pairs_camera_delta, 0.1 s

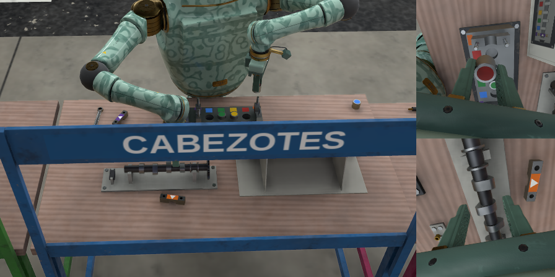R -103 58 1712, -2 70 71, 4 71 -70, 48. L 167 -183 1818, 0 70 71, -29 68 -67, 29. Base. Camera 1359, 1 -71 -70

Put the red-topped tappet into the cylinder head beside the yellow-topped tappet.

R: position x=+0 y=+0 z=+0 rotation rx=+0.0 ry=+0.0 rz=+0.0 | L: position x=-25 y=+46 z=+33 rotation rx=-0.5 ry=+0.2 rz=+0.6 grip=-4 | base forward=+0 left=+0 turn_left=+0.0
